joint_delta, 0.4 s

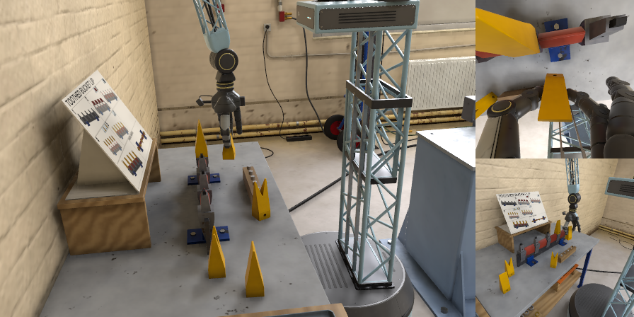R joints -14 63 -1 131 -3 -14 113, 446 87 165, 0 0 -100, -13 -99 0, 35, tips 0 -30 175, 30 101 173, 0 28 177, -30 98 175. Torso joints 830. Camera 425 1503 660, -1 -93 -37, -100 2 -4

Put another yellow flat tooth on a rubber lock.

R398418513510533569540485t500526490i500494503m500460482r500499501
